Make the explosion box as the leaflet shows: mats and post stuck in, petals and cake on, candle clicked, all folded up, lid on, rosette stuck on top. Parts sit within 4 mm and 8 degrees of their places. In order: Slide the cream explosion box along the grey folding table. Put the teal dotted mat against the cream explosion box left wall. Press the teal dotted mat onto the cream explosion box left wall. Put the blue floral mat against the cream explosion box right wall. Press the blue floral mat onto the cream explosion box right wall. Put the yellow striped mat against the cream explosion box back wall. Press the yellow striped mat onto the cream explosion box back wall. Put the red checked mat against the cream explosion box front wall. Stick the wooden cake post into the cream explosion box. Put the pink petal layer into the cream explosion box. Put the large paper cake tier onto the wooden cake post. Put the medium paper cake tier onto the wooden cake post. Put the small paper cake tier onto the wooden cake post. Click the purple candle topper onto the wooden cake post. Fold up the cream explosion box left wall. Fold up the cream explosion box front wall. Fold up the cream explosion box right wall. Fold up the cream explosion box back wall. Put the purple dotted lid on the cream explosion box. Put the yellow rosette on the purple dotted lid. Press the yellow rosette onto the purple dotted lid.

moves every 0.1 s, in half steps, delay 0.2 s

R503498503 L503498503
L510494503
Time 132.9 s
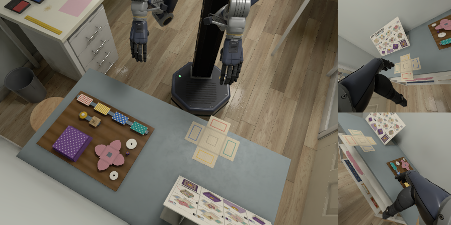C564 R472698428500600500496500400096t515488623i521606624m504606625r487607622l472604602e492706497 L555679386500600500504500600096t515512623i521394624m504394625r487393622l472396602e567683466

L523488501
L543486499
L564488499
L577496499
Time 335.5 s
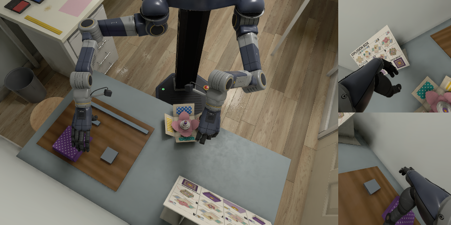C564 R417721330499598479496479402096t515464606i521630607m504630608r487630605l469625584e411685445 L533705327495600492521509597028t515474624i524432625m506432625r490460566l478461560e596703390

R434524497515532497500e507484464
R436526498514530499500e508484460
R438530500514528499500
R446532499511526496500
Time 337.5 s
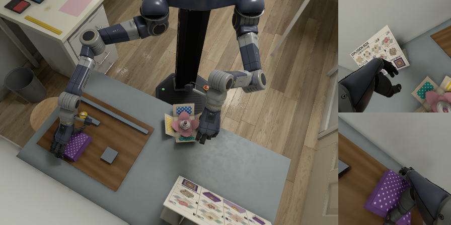C564 R390746329500600500453500412096t515464606i521630607m504630608r487630605l469625584e414688431 L533705327495600492521509597028t515474624i524432625m506432625r490460566l478461560e596703390

Rt497501501i503497503m500498503r498498503l496500500
Rt493508507i502497503m499497504r499497504l496494507
Rt495515511i501496504m499494504r499491505l498494507
Rt495512509i500491505m499492504r499491505l501494507
Rt495513507i500491505m500492504r500491505l502494506
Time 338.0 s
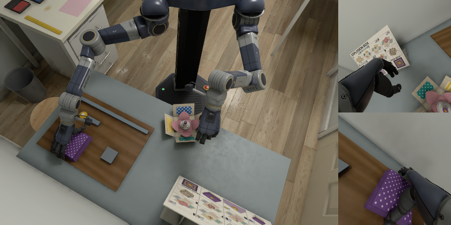C564 R390747329500600500453500412096t512466608i523628609m504629611r486629607l466623586e414689431 L533705327495600492521509597028t515474624i524432625m506432625r490460566l478461560e596703390

Rt494511505i500491504m500493503r500491504l502494505
Rt494512504i500493504m500493503r501491504
Rt494511503i500492504m500493503r500491503l501498502
Rt493512502i500492503m500493503r500491503
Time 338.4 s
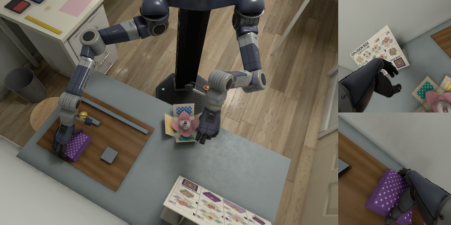C564 R390747329500600500453500412096t505481618i523619614m503620616r486619613l468614595e414689431 L533705327495600492521509597028t515474624i524432625m506432625r490460566l478461560e596703390

Rt494511502i499491503m500493503r500491503
Rt494511502i499491503m500493503r501491503
Rt495512502r501491503
R502496504t495513502 Lt500504500i500496500m501496500
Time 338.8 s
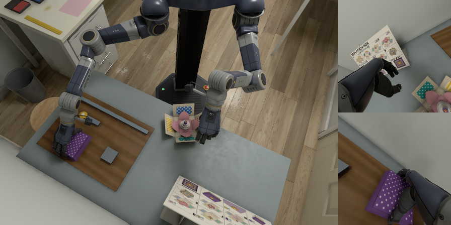C564 R390746329500600500453500412096t499483618i523614617m503615618r485615614l469612597e414689431 L533705327495600492521509597028t515474624i524432625m506432625r490460566l478461560e596703390

R502484504 L506500502502502504500t500513500i500487500m501487500
R503466503 L510502503502506510500t500521500i500480500m500480500
R510450503499498502500 L517506504506512515500
R520440507 L522514505509516521500m500491500
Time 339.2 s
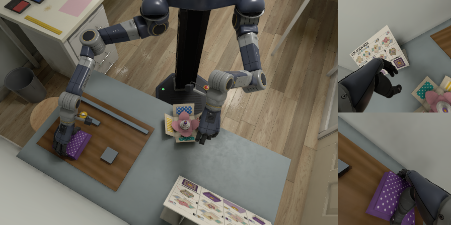C564 R390745330500600500453500412096t494483616i522611618m503613620r486613615l469612597e414688431 L533705327494600493522508597037t515479624i524427626m506427625r490460566l478461560e596703390

R545444517496494499500e490472521 L523518507511518525500
R572450527494490498500e488476539 L523520507512520526500
R588458532493488496500e488482545 L523522507512520526500
R595464533491488495500e491488539 L525524505512520526500
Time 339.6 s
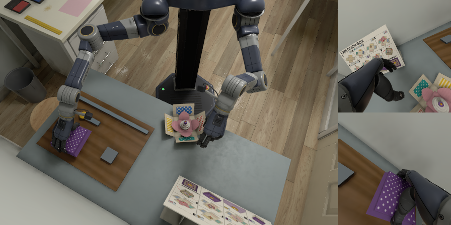C564 R395734331500600498455498411096t493483615i522611618m503612620r486613615l469612597e413683435 L536708328479598500531506595070t515496624i524411625m506411625r490460566l478461560e601709393

R598470533491488495500e493492536 L525524505515520526500
R599474534491486495500e494496532 L523524504516520524500
R599476534491486495500e497498526 L523526504518520523500
R599480534491486495500e496502520 L523528504518518523500
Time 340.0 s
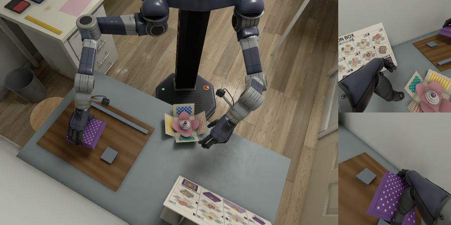C564 R415727337503600492463493407096t493483615i522611618m503612620r486613615l469612597e410680445 L541713329462591515545504589070t515496624i524411625m507411625r490460566l478461560e605716397

R601482533491488495500e498502512 L523530504518518523500
R601484533492488494500e498502506 L523530504516518521500
R599486534492486494500e497506503 L520530504516518519500
R598486536491486495500e500510497 L515530504514516514500e497494495
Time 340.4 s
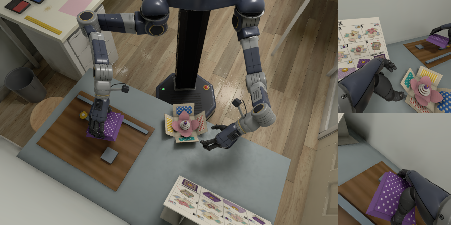C564 R437722344507599485473487405096t493483615i522611618m503612620r486613615l469612597e410679450 L545719330450580533557501582070t515496624i524411625m507411625r490460566l478461560e606718398

R599488534491486495500e501510490 L507530504508508509500e495496496
R601490535492486494500e501512483 L503528503503502503500
R601492535492486494500e502514476 L503518503
R601494533492486494500e504516464
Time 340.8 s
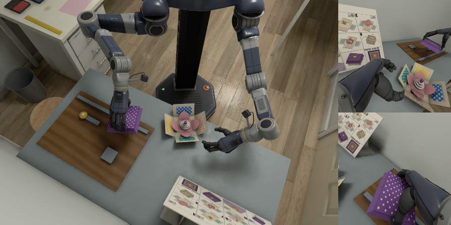C564 R459719351512597479482482403096t493483615i522611618m503612620r486613615l469612597e410681450 L548726331446571546565500576070t515496624i524411625m507411625r490460566l478461560e605718398

R601498533492486494500e506518455
R599500534492486494500e514522446
R599502534492486494500e519526437
R599506534492488494500e522528427 L500500503
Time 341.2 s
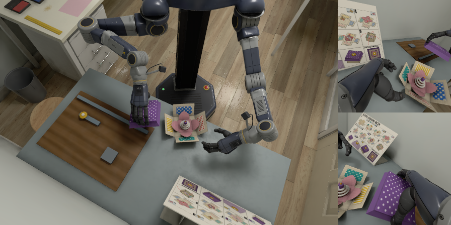C564 R481719358519595475491476403096t493483615i522611618m503612620r486613615l469612597e411684443 L548728331446570546565500576070t515496624i524411625m507411625r490460566l478461560e605719398

R594514532494488492500
R583520528495488493500
R559522521495492496500
R535520514497494497500
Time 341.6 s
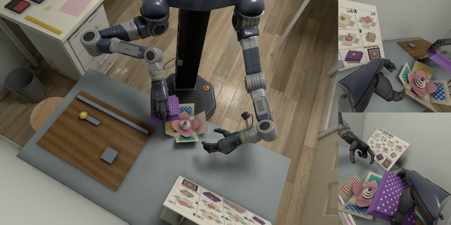C564 R503720364526592472499471404096t493483615i522611618m503612620r486613615l469612597e415691429 L548728331446570546565500576070t515496624i524411625m507411625r490460566l478461560e605719398

R516512509e509506489
Re504498495
hold
hold
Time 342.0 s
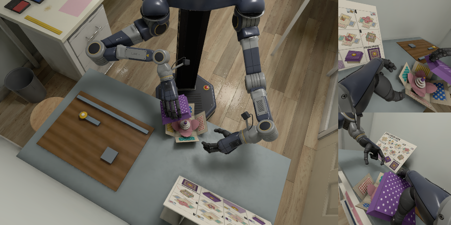C564 R512724367530591471502469405096t493483615i522611618m503612620r486613615l469612597e419697423 L548728331446571546565500576070t515496624i524411625m507411625r490460566l478461560e605718398

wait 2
R500500500
hold
R499500502
hold
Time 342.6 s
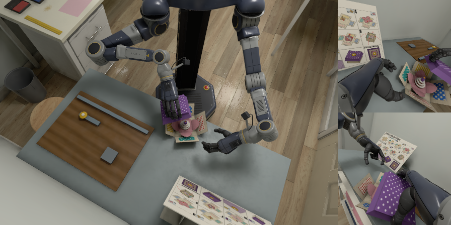C564 R512724367530591471503469405096t493483615i522611618m503612620r486613615l469612597e419697423 L548728331446570546565500576070t515496624i524411625m507411625r490460566l478461560e605718398

hold
hold
R502502501500504500500 L498516506
R502506501500508497500 L494536508
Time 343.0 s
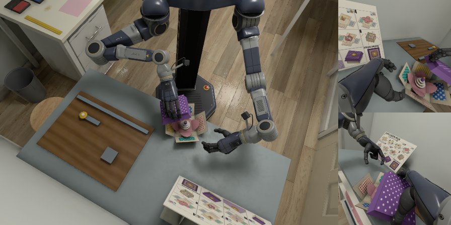C564 R512725367530591471503469405096t493483615i522611618m503612620r486613615l469612597e419697423 L548728331446571546565500576070t515496624i524411625m507411625r490460566l478461560e605718398

R504510501501508496500 L488552511
R504514501501510496500 L487558512
R503518503500508497500 L486550517
R502522501500506497500 L482538519
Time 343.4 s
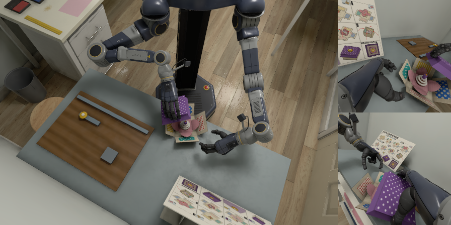C564 R512726367530591470497470405096t493483615i522611618m503612620r486613615l469612597e420700422 L546737333446570546565500576070t515496624i524411625m507411625r490460566l478461560e604722400

R502520501e502512504 L480524520
R500516503 L482512519
R500510503 L488504511
hold
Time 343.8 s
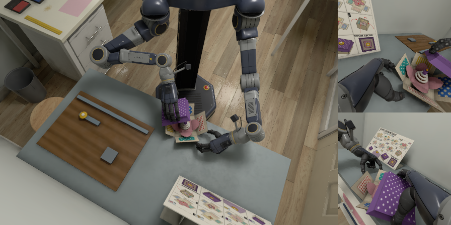C564 R513731367531590469493470405096t493483615i522611618m503612620r486613615l469612597e422704423 L542745336446571546565500576070t515496624i524411625m507411625r490460566l478461560e602728405

hold
hold
R507494498 L500496503t500491500i500508500m500508500
R512492492 L499492504t500487500i500512500m500512500
R516492490 L498490506t500488500i500512500m500512500
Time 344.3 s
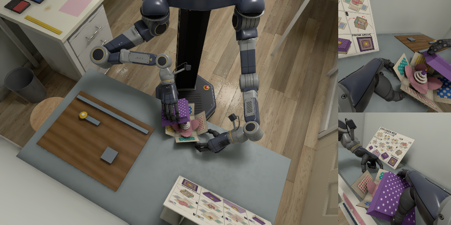C564 R512732367531590469493470405096t493483615i522611618m503612620r486613615l469612597e422705423 L541745337446571546565500576070t515496624i524411625m507411625r490460566l478461560e602729405

R516492490 L496492507t500489500i500512500m500512500
R517490489 L495492509t500490500i500505500m500507500
R517490489 L494490508t500492500i500505500m500505500
R516492490 L494490508t500497500i500504500m500504500
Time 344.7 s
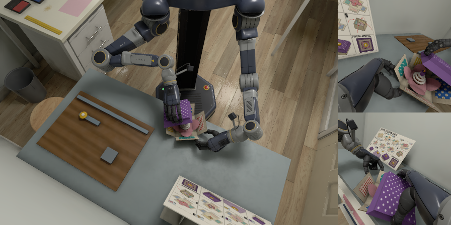C564 R515731364531590469493470405096t493483615i522611618m503612620r486613615l469612597e424705418 L540744338446571546565500576043t515483624i524425626m507425625r490460566l478461560e602729406

R516492490 L494492508i500502500m500501500
R517492489 L492494509t501495499i500503499m500502499r500500498l501500498
R517492489e516490474 L491494508t501494498m500502499r500500497
R517494489502500501500 L491494508t501493498i500504499m500504499l501500497
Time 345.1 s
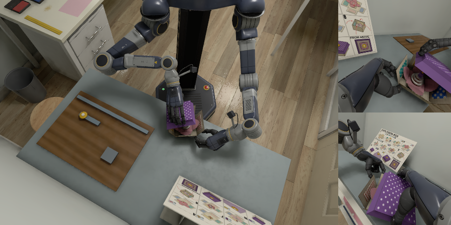C564 R519729362531590469493470405096t493483615i522611618m503612620r486613615l469612597e428705413 L539742339446571546565500576031t515477625i524430626m506431625r490460566l478461560e602729406

R516494487 L492494509t500496499r500500497
R517496489500500503500 L492496509r500500497l501500497
R516496487500500503500 L492498509r500500497
R516496490 L494498508r500499497l500500498
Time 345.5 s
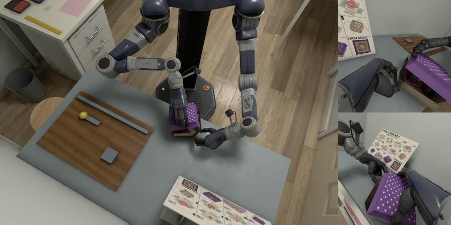C564 R522728359530591470493471405096t493483615i522610618m503612620r486613615l469612597e431703408 L537741340446571546565500576022t515470623i524433625m506434624r490460563l479461557e601730407

R515496492502500501500 L494498508t501501501l500499499
R510498495 Lr500498499
Lr500499501
R503506500505500507500 Li500500501m500501501
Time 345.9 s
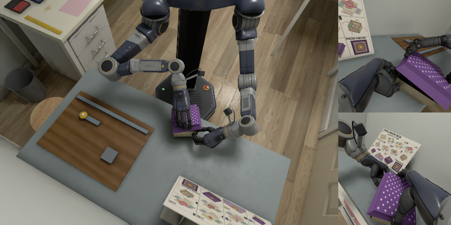C564 R526727356529591471493472404096t492483615i522610618m503612620r486613615l469612597e435702403 L535741341446571546565500576021t515470623i524434624m506434624r490459559l479460554e601731407

R504512498511500515500 Lt501500500m500500501l500500501
R508512496514498517500 Lt500501500i500501500r500500502
R508512496514500517500 L502498501m500501500l500501502
R504512498513500516500e523478475 Li500501500r500501502
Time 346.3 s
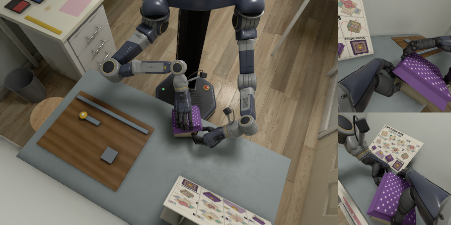C564 R526729355523594475495476403096t492483615i522610618m503612620r486613615l469612597e438701400 L535741342446571546565500576022t515471624i524434625m506435625r490459560l479460554e601731407

R503510500510500513500e520480480 Lr500501502l500501502
R502506501506500508500
Lm500499500r499500502
Ll501500501
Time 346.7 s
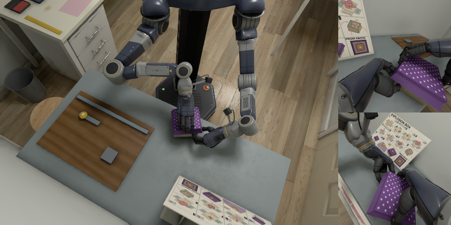C564 R527732355512598485497485401096t492483615i522610618m503612620r486613615l469612597e443696395 L535741341446571546565500576022t514472624i524434625m506436625r491460563l479461557e601731407

Lr500500501
L502498501
L511498493t501500500
L523498485
R502500501502500501500 L531498479t500502500i500498500m500497500l500500501
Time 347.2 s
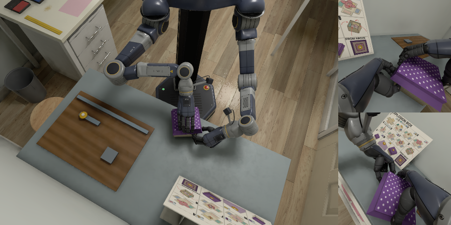C564 R527732355511598486497486401096t493483615i522610618m503612620r486613615l469612597e444696394 L535741341446571546565500576023t514472624i524434625m506435625r490460564l479461558e601731407

R502502501503500505500 L538496474i500497500r500500502
R500504503505500507500 L540488471l500500501
R500504503503500505500 L541480469l500500501
R500504503503500505500 L533482473
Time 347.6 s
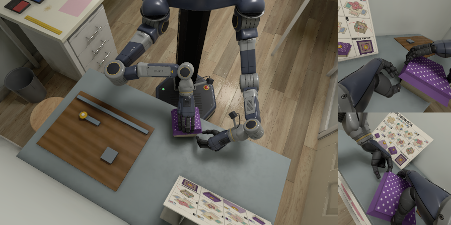C564 R527733355510599487497488401096t493483615i522610618m503612620r486613615l469612597e444695394 L541740337446570546565500576026t515474624i524433625m506433625r490460565l479461559e602728404

R502506501506500505500 L524486481
R502508501506500505500 L512490492
R502508501503500505500 L504496498
R502510501503500505500
